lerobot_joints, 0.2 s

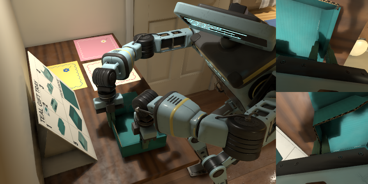R joints 124 4 -83 52 96 -84 -42, 640 20 32, -3 26 -97, -100 -2 3, 2. L joints 145 33 -111 97 106 -78 60, 549 161 45, 0 -2 -100, -2 100 -2, 19. Torso joints 263. Base. Camera 768 739 823, -24 -72 -65, -95 30 2
{"right_j1.pos": 124.1, "right_j2.pos": 3.6, "right_j3.pos": -83.1, "right_j4.pos": 52.4, "right_j5.pos": 95.9, "right_j6.pos": -84.4, "right_j7.pos": -42.5, "right_grip.pos": 2, "left_j1.pos": 145.0, "left_j2.pos": 32.9, "left_j3.pos": -110.8, "left_j4.pos": 96.5, "left_j5.pos": 105.7, "left_j6.pos": -77.9, "left_j7.pos": 60.5, "left_grip.pos": 18, "t1.pos": 263.2, "forward.pos": 0.0, "left.pos": 0.0, "turn_left.pos": 0.0}

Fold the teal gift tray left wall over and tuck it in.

{"right_j1.pos": 123.7, "right_j2.pos": 3.6, "right_j3.pos": -83.3, "right_j4.pos": 52.4, "right_j5.pos": 95.7, "right_j6.pos": -84.0, "right_j7.pos": -42.1, "right_grip.pos": 0, "left_j1.pos": 145.1, "left_j2.pos": 32.4, "left_j3.pos": -111.4, "left_j4.pos": 96.4, "left_j5.pos": 105.1, "left_j6.pos": -78.6, "left_j7.pos": 60.8, "left_grip.pos": 9, "t1.pos": 263.0, "forward.pos": 0.0, "left.pos": 0.1, "turn_left.pos": 0.0}
